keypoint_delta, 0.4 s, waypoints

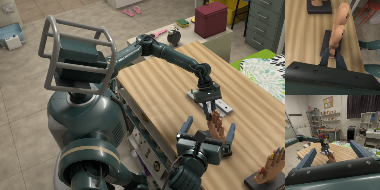R 130 637 575, 44 7 90, 89 -13 -43, 110. L 210 979 927, 12 80 -59, -98 1 -19, 21. Base. Camera 1878, -6 66 75, 100 10 0

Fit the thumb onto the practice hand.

R500500500 L500505500488500498512500502 B500500500
